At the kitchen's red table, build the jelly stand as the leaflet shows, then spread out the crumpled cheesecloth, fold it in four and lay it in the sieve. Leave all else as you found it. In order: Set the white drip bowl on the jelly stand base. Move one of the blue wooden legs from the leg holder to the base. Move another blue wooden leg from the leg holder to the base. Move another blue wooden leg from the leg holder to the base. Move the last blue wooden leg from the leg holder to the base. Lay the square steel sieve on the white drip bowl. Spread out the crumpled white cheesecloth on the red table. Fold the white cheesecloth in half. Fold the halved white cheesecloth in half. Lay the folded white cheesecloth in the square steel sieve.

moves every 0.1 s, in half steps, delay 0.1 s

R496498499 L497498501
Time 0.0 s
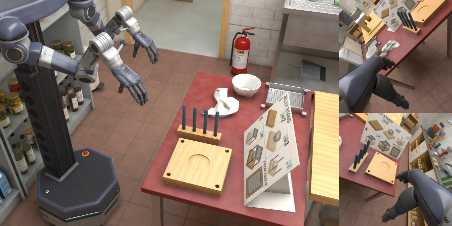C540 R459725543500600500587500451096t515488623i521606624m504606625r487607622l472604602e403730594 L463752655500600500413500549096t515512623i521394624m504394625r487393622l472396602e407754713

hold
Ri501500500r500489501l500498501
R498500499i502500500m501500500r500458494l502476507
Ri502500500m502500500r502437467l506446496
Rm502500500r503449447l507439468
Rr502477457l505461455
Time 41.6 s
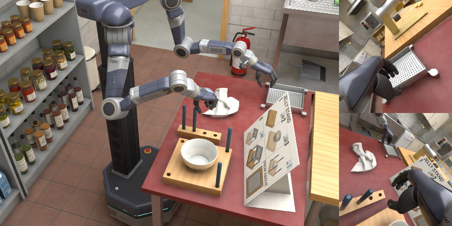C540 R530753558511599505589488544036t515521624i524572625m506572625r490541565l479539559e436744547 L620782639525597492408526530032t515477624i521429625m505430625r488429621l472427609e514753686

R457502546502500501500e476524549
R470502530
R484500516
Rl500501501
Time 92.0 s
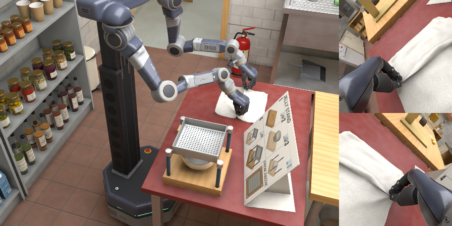C540 R581793600500600499596500471000t514537625i524547625m506549626r490541562l479539556e489737565 L600793653500600500409500542000t515463626i524452625m506451626r490459565l479461559e505754692

R497486501r500500497l500500498 L497486498r500500497l501499497
R498496499l500500498 L498496499r500500497
Rr500501497l500500498 Lt501484494l500500498
Rl500501498 Lr500500497l500500498
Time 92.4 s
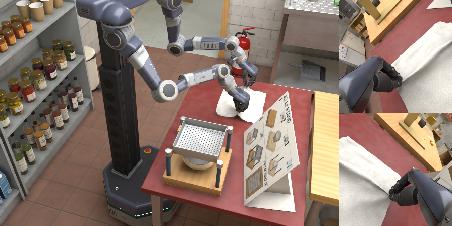C540 R581791600499600499596500471000t514537625i524547625m506549626r490540559l479540553e490737564 L599791652500600500409500542000t515462626i524454624m506451627r490460561l479460555e505754693

Ll500500498
Rr499501498l500501499 Lr500499497l500499498
Rl500501499 Ll500499498
Rr499501499 Lr500499498
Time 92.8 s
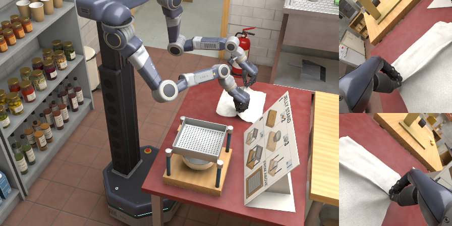C540 R581791600499600499596500471000t514537625i524547625m506549626r490542557l479541552e490737564 L599791653500600500409500542000t515462625i524454624m506451626r490459558l479460553e505754693

Rr500501499 Ll500499499
Lr499499498l500499499
hold
Lr499499499
hold
Lr500499500
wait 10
R498496499 L498496499
R502482497 L501482496
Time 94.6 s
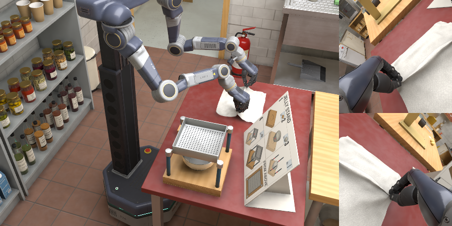C540 R581791600499600499596500471000t514537625i524547625m506549626r490543556l478541551e490737564 L600791652500600500409500542000t515462625i524454624m506451626r490457556l478458551e505754693

R507464493501498498500 L505464493500498500500
R512442489501496498500 L510442490500496500500e542486527
R516426484500496500500 L515424486500496500500
R521410480500496500500 L518410484500496500500
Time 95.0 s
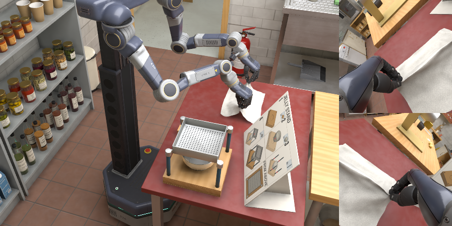C540 R584781599500600500596500473000t514537625i524547625m506549626r490543556l478541551e491735563 L602782651500600500409500541000t515462625i524454624m506451626r490457556l478458551e510752695

R520406482500496500500 L515406481500496500500
R504422491499498497500e518472484 L500420490499498497500
R480448501498498496500 L479448503499500494500
R450498512497498493500 L451498515497500493500
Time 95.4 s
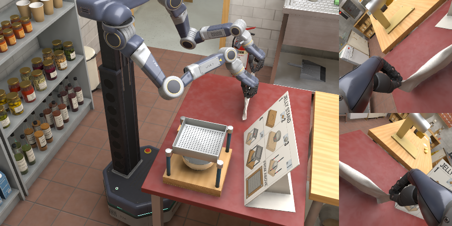C540 R586763596502600499597498475000t514538625i524547625m506549626r490543556l478541551e495729558 L603763649502600500408502539000t515462625i524454624m506451626r490457556l478458551e521748700

R429542522497500491500 L429542522496500492500
R429554522498500489500 L428554521497500491500
R439548519498500492500 L438548516497500491500
R445548516499500494500 L448544513497500493500
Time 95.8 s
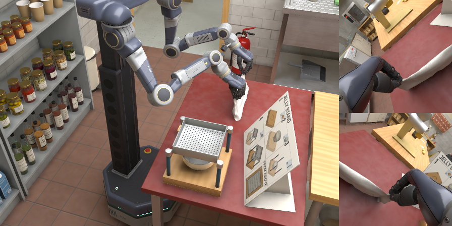C540 R572772600509600497597491476000t514538625i524547625m506549626r490543556l478541551e482740559 L589773653509600496408510538000t516460625i524454624m506451627r490457556l478458551e493756682

R443556517498500492500e436538509 L445550516497500493500
R435562521497500491500e422542515 L435560521497500491500e402460370
R425564524497500491500e410544526 L425566524497500491500e411450400
R423564525497500491500e398542539 L420568525498502492500e425450432
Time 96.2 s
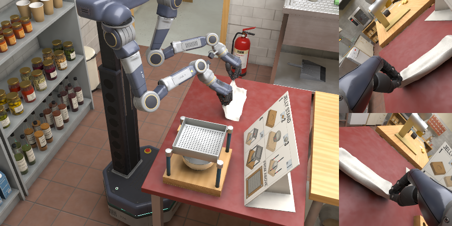C540 R558786604515599495596484476000t514538625i524547625m506549626r490543556l478541551e465749563 L576785657515599493409517537000t516460625i524454624m506451627r490457556l478458551e471748655

R430556525498500492500e401534546 L427558525500500493500e443458456
R441546523499500494500e419522541 L439548522501500496500e458468476
R452534518e449506514 L452538518499500497500e470478487
R462526513 L462526513e480484491
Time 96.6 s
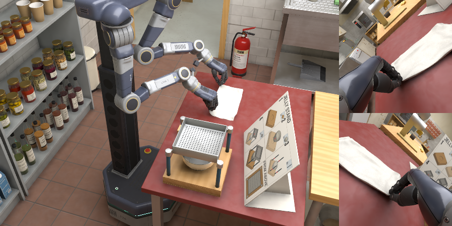C540 R545796609520598495595479476000t514538625i524547625m506549626r490543556l478541551e447754570 L562796662520598492410521537000t516460625i524454624m506451627r490457556l478458551e461740648

R474518506 L474516509
hold
R494500501 L496500502
hold
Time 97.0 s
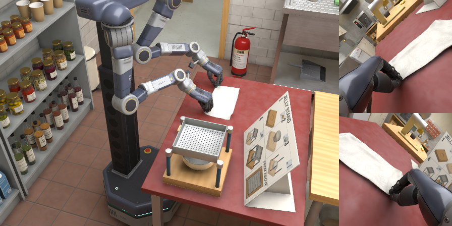C540 R542798610520598495595480476000t514538625i524547625m506549626r490543556l478541551e447754567 L559798663520598492410521537000t516460625i524454624m506451627r490457556l478458551e459739647

hold
hold
R499498502m500493496 L497498501
R499496502t501508497i500502500m500501498r500500502l500500501 L497496501t500494498i500498501m500501498r500501501l500501501
R497494501t501491499i502518502m500515500r500499503l500499503 L497494501t499512500i502483503m501485500r500501504l501502503
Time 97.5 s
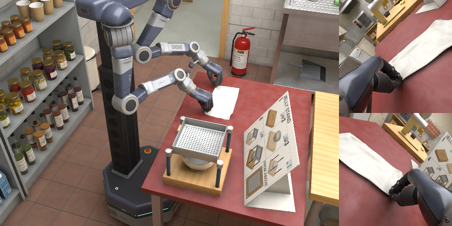C540 R542798610519598494595480476000t515538625i524548625m507549626r490543556l478541551e447754568 L559798663519598493410521537000t516460625i525453625m506450627r490457556l478459551e459739647

R496490502t500478500i501526502m500526500r500498508l501498507 L497490501t499523500i500472501m501474499r500502508l501502507
R493480503t500475500i500527500m500522500r500499505l501498505 L494478501t499527500i499475500r500501505l501501504
R493468503500498500500m500517500 L491468503500504500500t500517500i498482498m500483499l500500502
R502464501499488502500i499508499r500500502l500500502 L492464502502514501500i499490498r500500502l500500502
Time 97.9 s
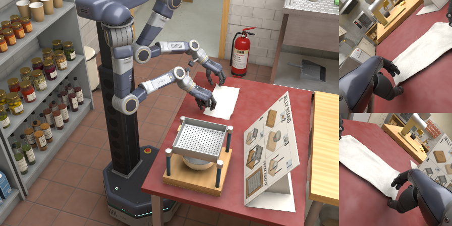C540 R541794611520598495595480477045t515516625i524576626m507575626r490541563l479539557e447753567 L558794663519598492410521538044t515484625i524425626m507424626r490459563l479461557e458738647

R511466498498476503500t500498500m500505500 L495466497503526502500r500501503
R520478499497468505500r500500502l500500502 L499478494505532503500r500500502
R527490499498466506500r500500502 L502490494505534503500r500500502l500500501e528528534
R529494500498464506500 L505494493505536503500r500500501e532530534
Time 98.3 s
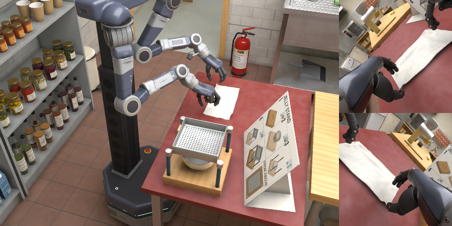C540 R545789610517599497599483498050t515514625i524579626m507580626r490541565l478539559e452751560 L558789662515598492420517558050t515486625i524421625m507421625r490460565l478461559e461743653

R528494498498464506500r500499501 L503494492505536503500
R528494498499466504500 L501494491505536503500
R527492499499466504500 L501496491505536503500
R526494498498464506500 L503496492505536503500
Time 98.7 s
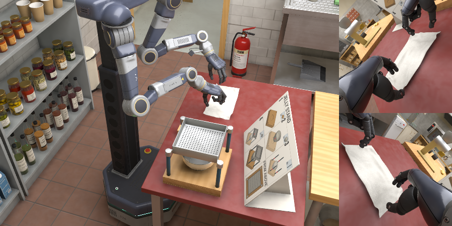C540 R552788610513599499596488525050t515514625i524579626m507580626r490540566l478539559e463744550 L559788660511599493439512578050t515486625i524421625m507421625r490460566l478461559e469749662

R527494499498464506500 L503494492505536503500
R527494499499466504500 L503494492505536503500
R527494499499466504500 L501494491505536503500
R526494498498464506500 L501494491505534503500
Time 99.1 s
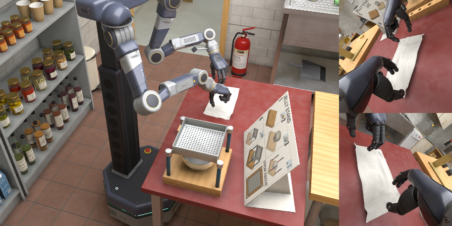C540 R558787610509600500586492550050t515514625i524579626m507580626r490540566l478539559e476732541 L559787658506600494463508593050t515486625i524421625m507421625r490460566l478461559e477753670

R527494499498464506500 L501494491505534503500
R527494499498466506500 L501494491505536503500
R527494499498466506500e553452504 L502496489505536503500
R528496505498466506500e548464515 L500498486505536503500
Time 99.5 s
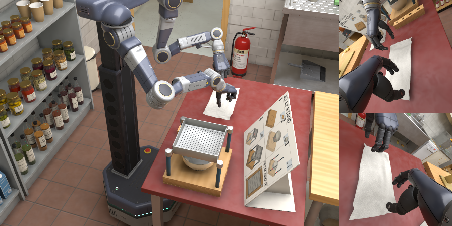C540 R565786609504600500570498571050t515514625i524579626m507580626r490540566l478539559e488719539 L560786656503600497489503599050t515486625i524421625m507421625r490460566l478461559e487755676

R527500514499466504500e543484532 L496500481505536503500
R526504530499464504500e542498548 L491504467503536502500
R526508544501464503500e546502560 L486508454502534501500
R522514556500468500500e545504569 L481514443502532501500
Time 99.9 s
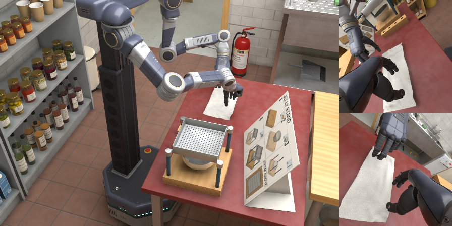C540 R571787615500600500549500587050t515514625i524579626m507580626r490540566l478539559e498717549 L559787649501600500516500599050t515486625i524421625m507421625r490460566l478461559e494756680

R522518561500472500500e540504576 L478518437500528500500
R513516552500480500500e531502565 L480516445500520500500
R508510537501486498500 L484510463500514500500
R503502517 L491504482498508499500
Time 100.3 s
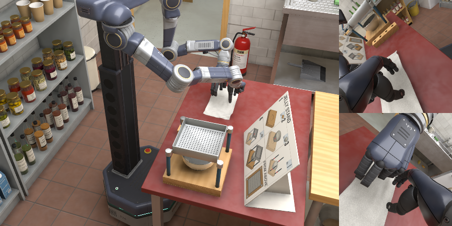C540 R575790626500600500535500594050t515514625i524579626m507580626r490540566l478539559e505718561 L555791638500600501532499595050t515486625i524421625m507421625r490460566l478461559e496756681

R497500505
L497498498
hold
R498502499t500505500i500496500m500495500 L498502499t500495500i500504501m500504500
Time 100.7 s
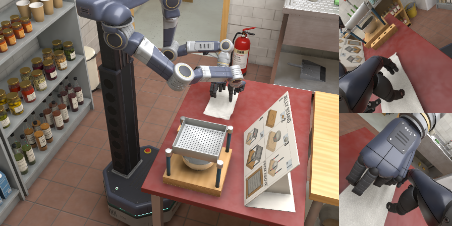C540 R575791627500600500533500594050t515514625i524579626m507580626r490540566l478539559e506718564 L555791637500600500534500594050t515486625i524421625m507421625r490460566l478461559e496756681

R498522499i500495500 L498522499m500505500
R498538499500498500500t500505500i500494500m500494500 L497540498500498500500t500495500i500505500m500505500
R498540499t500505500i500494500m500494500 L497540498t500495500i500506500m500505500
R497532501t500505500i500494500m500494500 L497532501t500495500i500506500m500505500
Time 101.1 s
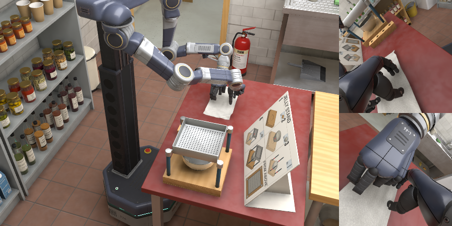C540 R575797627500600500532500595038t515520625i524572626m507573626r490540566l478539559e505721568 L555798636500600500533500594039t515480625i524426626m507426625r490460566l478461559e495756681

R497516501t500504500i500494500m500494500 L497518501t500495500i500506500m500505500
R497504498t500505500i500494500m500494500 Lt500495500i500506500m500505500
Rt500505500i500494500m500495500 Lt500500499i500506500m500505500
Rt500506500i500494500m500494500 Li500506500m500505500
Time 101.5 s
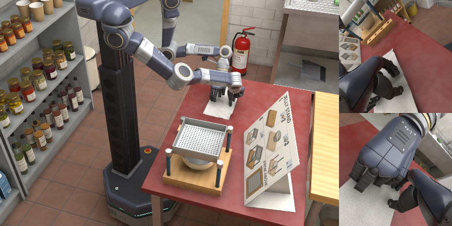C540 R575799627501600500532500595028t515523625i524566626m507566626r490540566l478539559e505721569 L555799636501600500533500594030t515477625i524432626m507432625r490460566l478461559e494756680

Rt500506500i500494500m500495500 Li500507500m500505500
Rt500507500i500494500m500495500 Lt500501500i500507499m500505500
Rt500507500i500493500m500495500 Li500507499m500505500
Rt500507500i500493500m500495500 Li500506500m500505500
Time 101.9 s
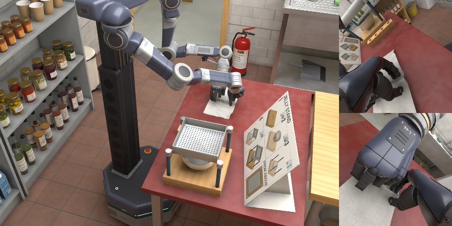C540 R575799627500600500532500595013t515530625i524558626m507559626r490540566l478539559e505721569 L554799636500600499533500594023t515478624i524441625m507439625r490460566l478461559e495756680

Rt500507499i500493499m500494500 Lm500505500
Rt500508499i499492499m500494500 Li499505500m500505500
Rt500507500i499493499m500494500 Li499506500m500505500
Rt500506500m500494500 Li500506500m500505500
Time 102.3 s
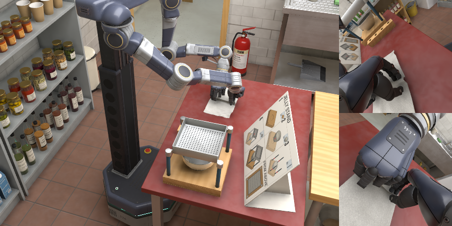C540 R575799627501600500532500595002t515535625i524551626m507553626r490540566l478539559e505721569 L554799636500600499533500594017t515478624i524446626m507445625r490460566l478461559e495756680

Rt500504499m500496499 Li500506499m500505500
Rt501510497i499496498m499496498 Li500505498m500505500
Rt501515496i498494498m499494497r500500497l501500498 Li500503499m500505500
Rt502518494i498493497m499493496 Lt500494500i499501500m500501500
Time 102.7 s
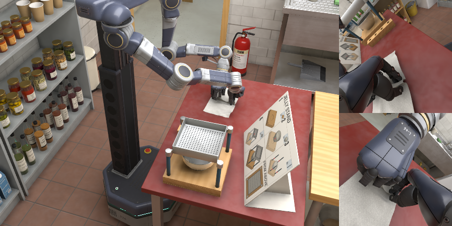C540 R575799627500600500532500595000t515535626i524548625m506550626r490540565l479539559e505721569 L555800636501600500533500594010t515477624i524453624m507452625r490460566l478461559e495756681

Rr500500497l501500497 Lt501489499i499503499m499502498r500500497l501500498
R498502499r500500497 L498502503t501485498i498505498m499504498
R498494499r500500497l501500498 L497494501t501486497i499505498m499506497r500500497l501499497
R497482498t501516495m499494497r500500497l500500498 L497482501t502489498r500500497
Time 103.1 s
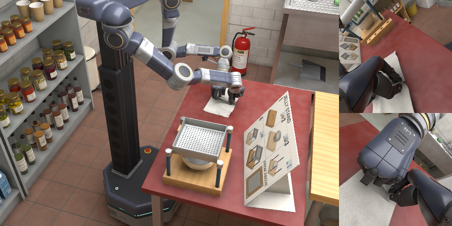C540 R575799627500600500532500595000t515537625i525548625m507549625r490540561l479539556e505721569 L555799636501600500533500594000t514470624i523456624m506453624r490460563l479460557e495756681

R497470498r500500497l500500498 L497468501t502490498m500505498r500500497l501500498
R496462499l500500498 L498462499r500500497l500500498
R496466499r500501497l500501498 L496468499t502489497r500500497l500500498
R496476499l500501498 L497476501m499505498l500500498
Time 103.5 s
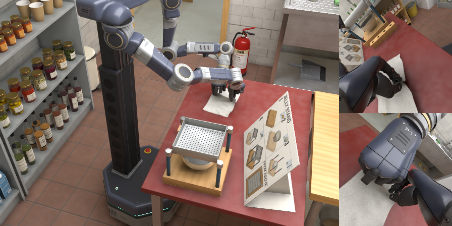C540 R575792627500600500533500595000t515538625i525549625m506550625r490540558l479540553e505719565 L555792636500600500533500594000t514469624i523455624m507454625r490460560l479460554e496756681

R497488501e506488495 Lr500499497l500499498
R498494499r499501499l500501499e506490499 L498496499l500499498
hold
Rr500502499l500501499 Lr500499499l500499499
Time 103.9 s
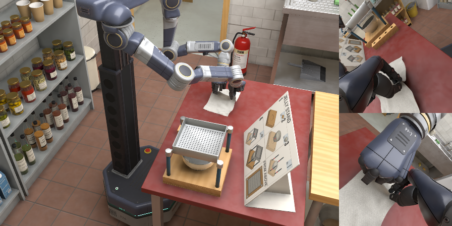C540 R575791627500600500532500595000t515538625i525549625m506550625r490541557l478541552e506718564 L555791636500600500533500594000t515469624i523455624m506454625r490459557l478459552e496756681

R497498501 L496496502
R498482506 L497484505r500499499
R498464513 L498466511r499499499
R499444523r499501500 L499444519500498500500
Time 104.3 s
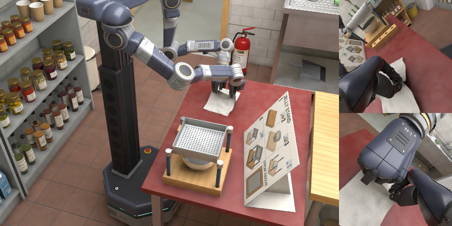C540 R575787629500600500532500595000t515538625i525549625m506550625r490543556l478541551e506716563 L555787637500600500533500594000t515469624i523455624m506454625r490458556l478458551e497756681

R499428530500498500500 L498428525r500499499
R501424537 L499424530
R502426540e524458511 L501428534e538498519
R505436542 L505438535e542494541
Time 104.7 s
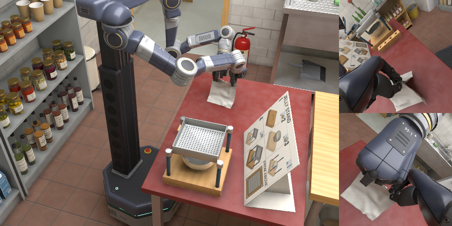C540 R576771636500600500532500595000t515538625i525548625m506550625r490543556l478541551e510709564 L555771644501600500532500595000t515469624i523455624m506454625r490457556l478458551e502755683

R508454544 L509454540e539488560
R511466544 L510468543e533484566
R510470543 L510472543e526482564
R503490521501500498500 L503490521503500499500e513486548
